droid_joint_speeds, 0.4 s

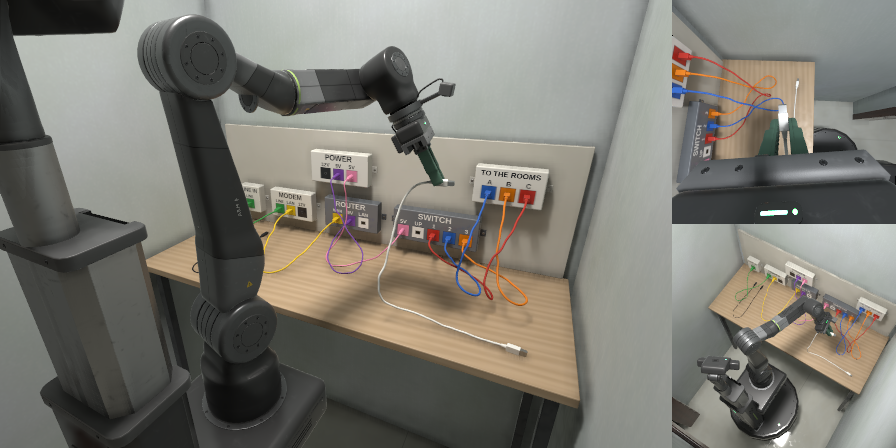R joints 17 6 86 -27 77 68, 392 -269 340, 6 -48 -87, -99 -14 0, 13. Torso joints 371. Base. Camera -346 -433 555, 81 43 -39, 46 -89 -2

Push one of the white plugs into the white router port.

[-0.56, -0.19, 0.61, -0.02, -0.50, -0.07, 1.00, 0.000, 0.000, 0.000, 0.000]
